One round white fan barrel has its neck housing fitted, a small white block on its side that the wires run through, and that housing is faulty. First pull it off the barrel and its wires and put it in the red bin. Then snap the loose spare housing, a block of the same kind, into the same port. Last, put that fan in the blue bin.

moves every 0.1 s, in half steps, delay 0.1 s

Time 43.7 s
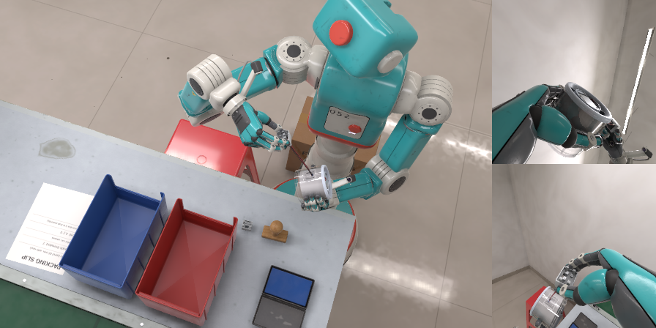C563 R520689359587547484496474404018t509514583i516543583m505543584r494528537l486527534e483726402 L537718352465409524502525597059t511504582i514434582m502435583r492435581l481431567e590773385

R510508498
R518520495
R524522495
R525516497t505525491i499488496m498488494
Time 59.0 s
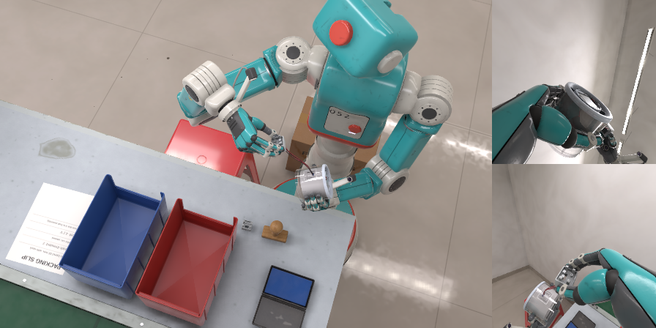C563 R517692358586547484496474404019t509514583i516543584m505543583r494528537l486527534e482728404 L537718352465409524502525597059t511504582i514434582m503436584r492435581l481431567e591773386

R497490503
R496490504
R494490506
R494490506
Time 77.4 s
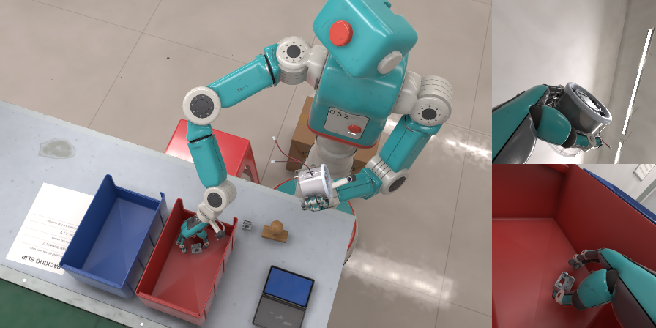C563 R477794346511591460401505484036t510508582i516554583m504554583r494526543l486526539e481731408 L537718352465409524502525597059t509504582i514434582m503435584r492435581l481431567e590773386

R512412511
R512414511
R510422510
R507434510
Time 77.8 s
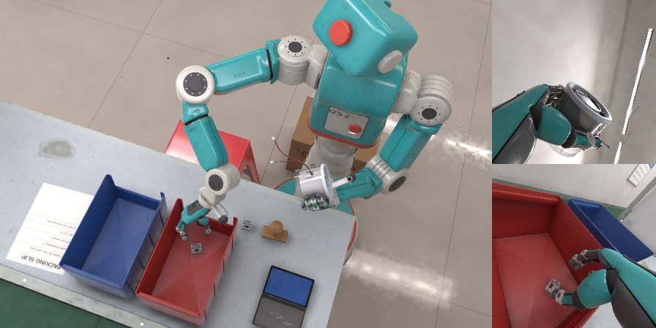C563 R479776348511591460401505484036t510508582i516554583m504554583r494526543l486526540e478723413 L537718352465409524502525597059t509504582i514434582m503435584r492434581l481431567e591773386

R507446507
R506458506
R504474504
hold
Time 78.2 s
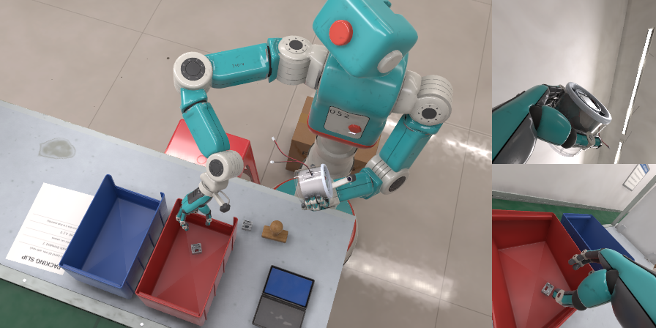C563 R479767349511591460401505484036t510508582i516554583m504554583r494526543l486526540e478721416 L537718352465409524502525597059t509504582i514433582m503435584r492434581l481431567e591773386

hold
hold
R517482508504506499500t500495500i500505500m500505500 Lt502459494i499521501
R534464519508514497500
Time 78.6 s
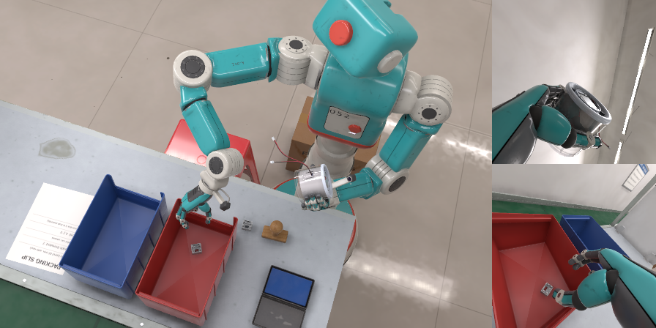C563 R480765350511591460401505484036t510508582i516554583m504554583r494526543l486526540e478720416 L537718352465409524502525597059t509504582i514433582m503435584r492434581l481431567e591773386

R557454530513522496500
R573462540514528497500
R583498544513532501500
R584538545511530505500e523504436
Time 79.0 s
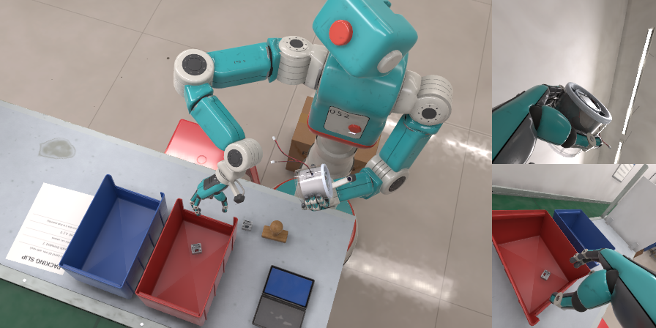C563 R491758356507594466400508502046t510503582i516559583m504559583r494526543l486526540e480717410 L537718352465409524502525597059t509504582i514434582m503435584r492435581l481431567e591773386

R573566540507524507500
R556576531504518507500
R543574525500512506500
R536564521500510506500e526534458
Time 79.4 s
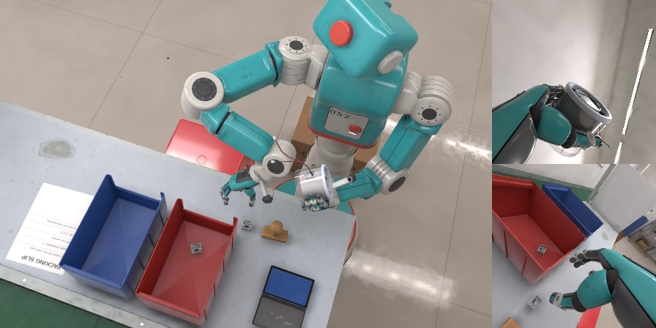C563 R503770363498595470402503517046t510503582i516559583m504559583r494526543l486526540e484721400 L537718352465409524502525597059t510503582i514433582m503435584r492435581l481431567e590774386

R529552516499506504500e528520463
R521540509499504504500
R513522507
hold
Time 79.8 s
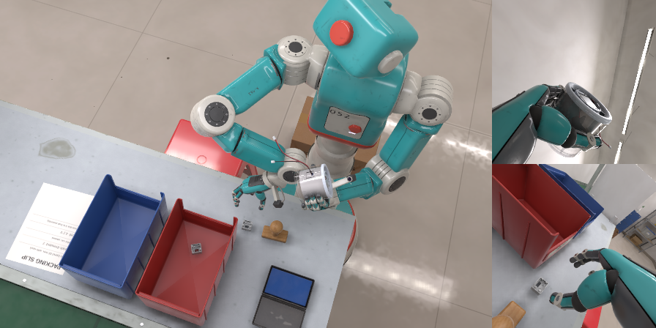C563 R509781366493595470402500522046t510503582i516559583m504559583r494526543l486526540e489726393 L537718352465409524502525597059t510504582i514434582m503435584r492435581l481431567e590773386

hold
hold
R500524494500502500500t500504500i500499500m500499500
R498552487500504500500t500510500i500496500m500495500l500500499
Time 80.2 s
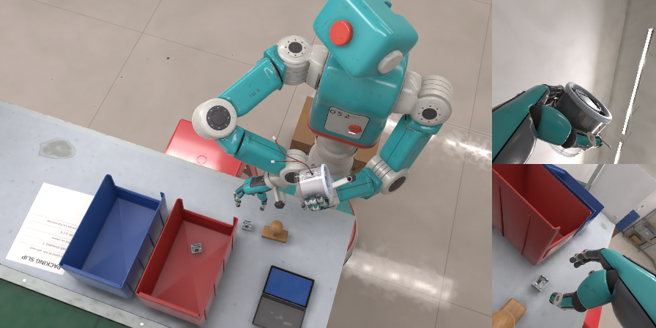C563 R509783367493595470403500522046t510503582i516559583m504559583r494526543l486526540e490728392 L537718352465409524502525597059t510504582i514434582m503435584r492435581l481431567e590773386

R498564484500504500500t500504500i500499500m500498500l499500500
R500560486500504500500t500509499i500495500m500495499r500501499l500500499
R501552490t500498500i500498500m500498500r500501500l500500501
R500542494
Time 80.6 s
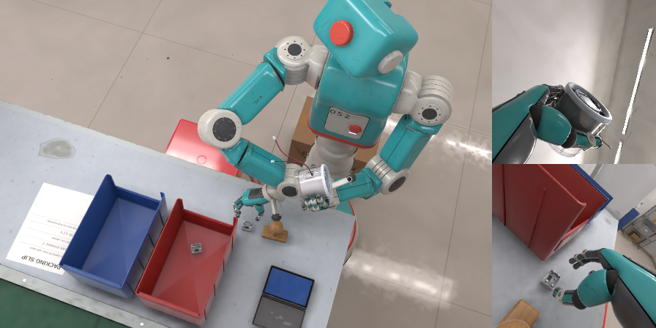C563 R509794364492595470403500525036t510510582i516556583m504556582r494526543l486526539e492734391 L537718352465409524502525597059t510504582i514434582m503435584r492435581l481431567e590773386

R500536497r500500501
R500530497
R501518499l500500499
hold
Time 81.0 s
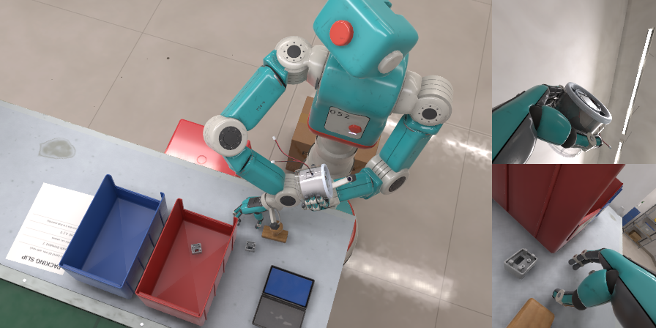C563 R508803362492595470403500526036t510508582i516554583m504554583r494527544l486526540e495739390 L537718352465409524502525597059t510504582i514434582m503435584r492435581l481431567e590773386

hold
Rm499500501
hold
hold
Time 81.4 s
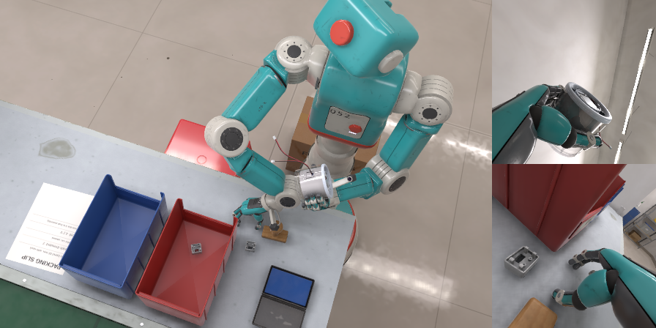C563 R508803362492595470403500525037t510508582i516554583m505554582r494527544l486526539e495739390 L537718352465409524502525597059t510504582i514433582m502435584r492435581l481431567e590773386

R503480497503500497500t500504500i500498500m499499501 L517494494
R504458496506498497500t500510499i500495500m499496500r500500499l500500499 L532492487
R507444490508496497500t501517497i499492499m500492499r500500498l500500498 L542490482
R511442483511494497500t500498500i500500499m500499500r499500500l500500501 L543490481
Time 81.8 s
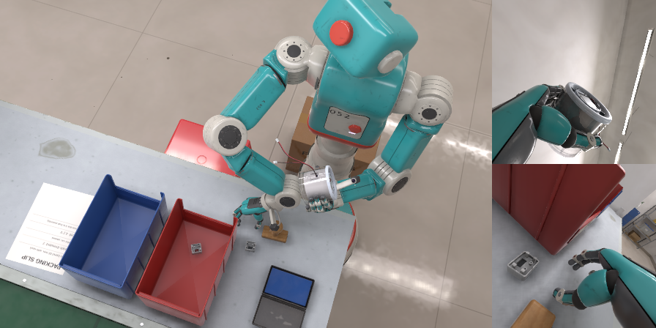C563 R509798361493596473403500525029t510513582i516551583m504552582r494527543l486526539e494735389 L541717350465409524502525597059t510504582i514434582m503435584r492435581l481431567e594774384

R516450469514494497500i500503500l500500501 L543490481
R520466459515492495500r500500501 L541490481
R510494455513494496500 L538490484
R498518456508496497500 L532492487
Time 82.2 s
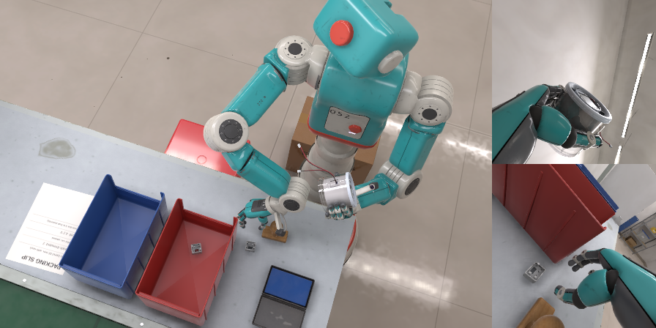C563 R511790356496598481402500521031t510511582i515552583m504552583r493527543l486526539e496731386 L549715346465410524502525597059t510503582i513433582m502435584r492435581l481431567e599774383

R492532468506498500500 L521494493
R494538480503498500500
R496536493
R499530499
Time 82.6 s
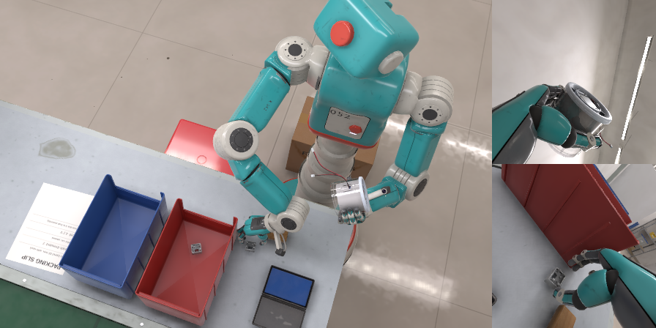C563 R511797348498599487402501518033t510509582i515553583m504552583r494527543l486526539e501735383 L553714344465409524502525597059t510504582i513434582m502435584r492435581l481431567e602773382

R499526501
R500522503
hold
R500502503 Li500521501r500507501
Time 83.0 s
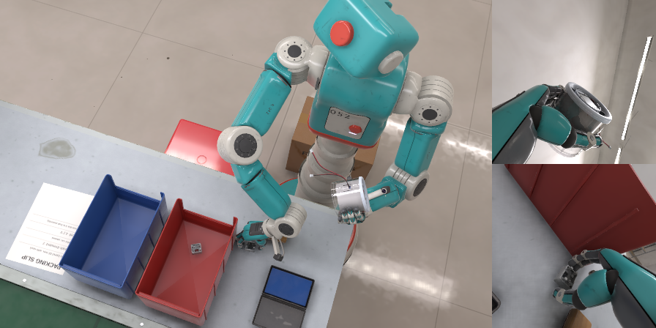C563 R510802348498599486402501518033t510509582i515553583m504552583r494527543l486526539e503738383 L553714344465409524502525597059t510504582i513434582m502435584r492435581l481431567e602773382

hold
hold
hold
hold
R500498503 L500500503
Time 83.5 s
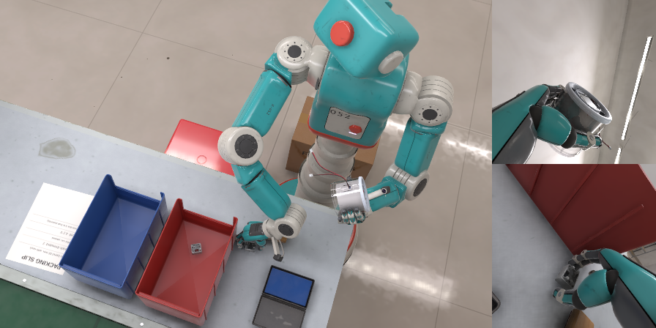C563 R510802348498599486402501518033t510509582i515553583m504552583r494527543l486526539e503738383 L553714344465409524502525597059t510504582i514433582m503435584r492434581l481431567e602773382

Rm501501500
hold
hold
R499498501
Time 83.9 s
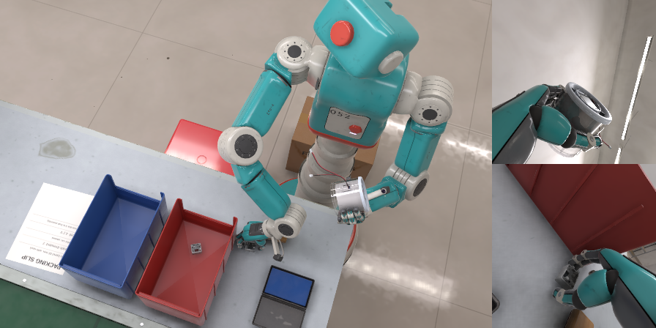C563 R510802348498599486402501518033t510509582i515553583m505552583r494527543l486526539e503738383 L553715344465409524502525597059t509504582i514434582m503435584r492434582l481431567e602773382

Rm500501500
R500498503
Rt500509500i500492500m499492500
R500498503t500504500i500498500m499498500
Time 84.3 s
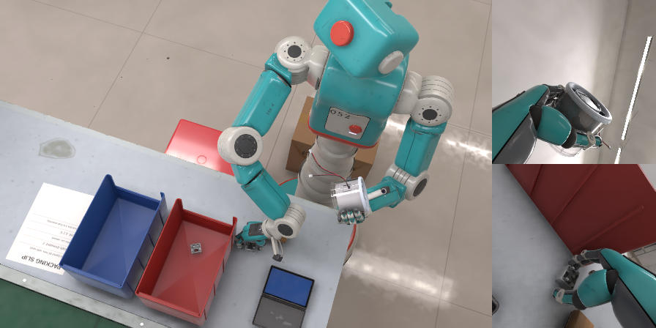C563 R510802348498599486402501518034t510509582i515553583m505552583r494527543l486526539e503738383 L553715344465409524502525597059t510503582i514434582m503435584r492434582l481431567e602773382

R497498503t501511498i500495499m499495499r500500499l500500499
Rt501516495i499492498m500492497r500500498l501500498
Rt500503500i500495500m500495500r500500501l501500500
Ri500499500m500499500r500500501l500500501
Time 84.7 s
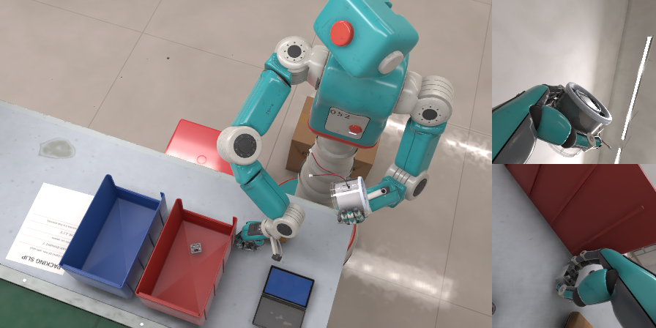C563 R509802348498599486402501518021t510517581i515548582m504548582r494527543l486526538e502738384 L553715344465409524502525597059t509504582i514434582m503435584r492434582l481431567e602773382

Rt500508498i500497499m500497499r499500500l500500501
Rt502517495i499495499m500495498r500500498l500500498
Rt502518494i499494499m500494498l501500498
Ri499491498m500491497r500500498
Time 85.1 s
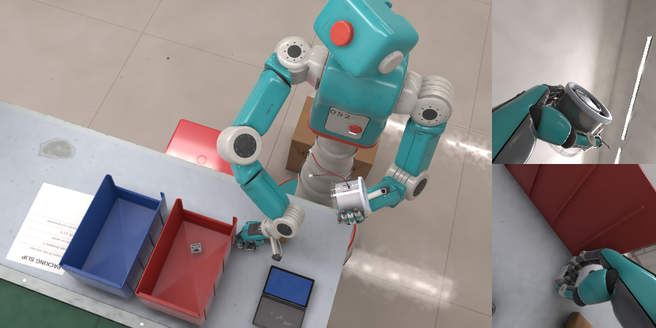C563 R509802348498599486402501518020t510518582i515548583m504547582r493527542l486526538e502738384 L553715344465409524502525597059t510504582i514434582m503435584r492435582l481431567e602773382

Ri499490498r500500498l500500498
hold
Rr500500498
R501498501
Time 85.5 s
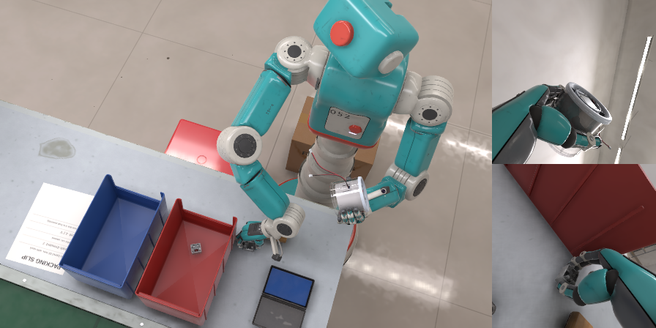C563 R509802348498599486402501518019t511518582i515547583m504547582r494527540l486526536e502738384 L553715344465409524502525597059t510504582i514434582m503435584r492434582l481431567e602773382

R501480501
R501454501r500500498l500501499
R504430499500496497500
R508416491498492493500
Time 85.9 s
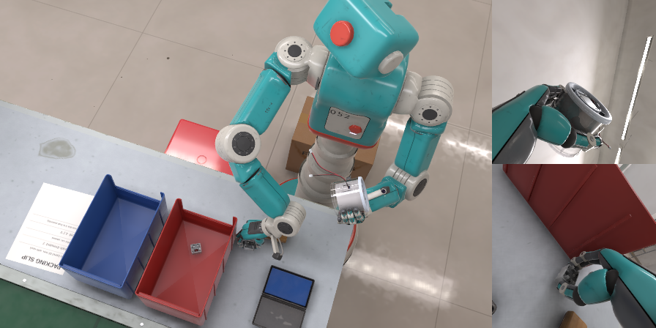C563 R510796348498599486402501518019t511518582i515547583m504547582r494527538l486526535e500733384 L553715344465409524502525597059t509504582i514434582m503435584r492434582l481431567e602773382

R517406477497480483500
R526400461494468475500
R533394454491458472500
R536392457488454472500
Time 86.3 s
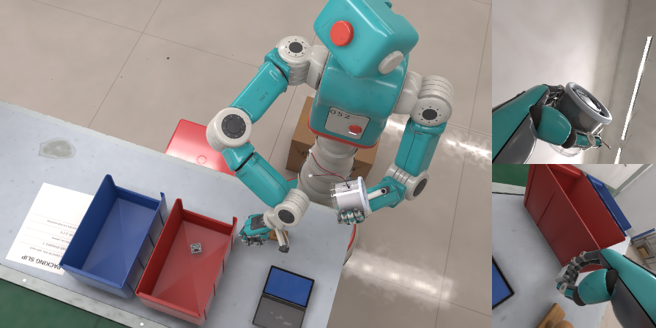C563 R514776342514598484401515501019t511518582i515547583m504547582r494527537l486527534e496721386 L553715344465409524502525597059t510504582i514434582m503435584r492434582l481431567e602773382

R538390467485452478500
R539388474481450482500
R539388482478450485500
R538388489476450488500
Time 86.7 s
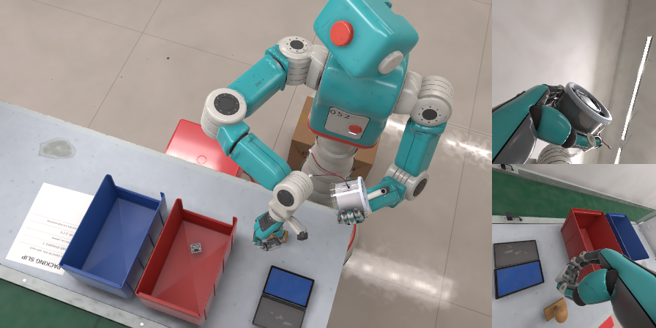C563 R521756335533593483409527469019t511518582i515547583m504547582r494527537l486527534e494714388 L553715344465409524502525597059t509504582i514434582m503435584r492434582l481431567e602773382

R538388498474452492500
R538390504473452496500e498460520
R537392511470452499500e498464520
R539394518469452503500
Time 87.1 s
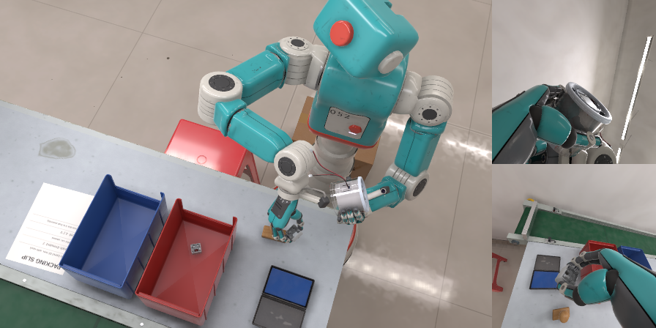C563 R530730334546586481431522431019t511518582i515547583m504547582r494527537l486527534e492704394 L553715344465409524502525597059t510503582i514434582m503435584r492434582l481431567e602773382

R539396526468454505500
R537400530466456506500
R536404537466458509500
R536406543465458511500
